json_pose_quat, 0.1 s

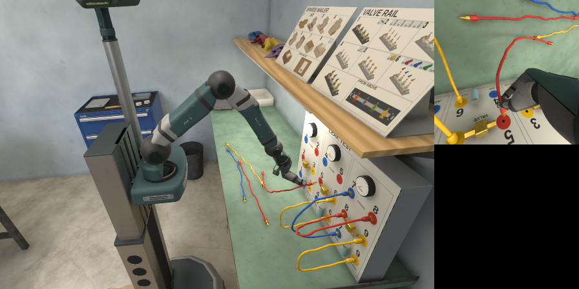R 666 24 184, 77 -43 -48, -10 66 -75, 0, tips 15 37 126, 16 54 126, 7 45 62. Base. Camera 264 -769 909, 3 86 -52, 100 -7 -6
{"arm": {"position": [0.666, 0.024, 0.184], "rotation": [0.368, -0.216, 0.833, -0.352], "gripper": 0.000, "thumb": [0.015, 0.037, 0.126], "index": [0.016, 0.054, 0.126], "middle": [0.007, 0.045, 0.062]}, "base": [0.000, 0.000, 0.000]}

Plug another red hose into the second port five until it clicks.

{"arm": {"position": [0.670, 0.025, 0.188], "rotation": [0.361, -0.192, 0.844, -0.346], "thumb": [0.017, 0.062, 0.116], "index": [0.020, 0.034, 0.118]}}
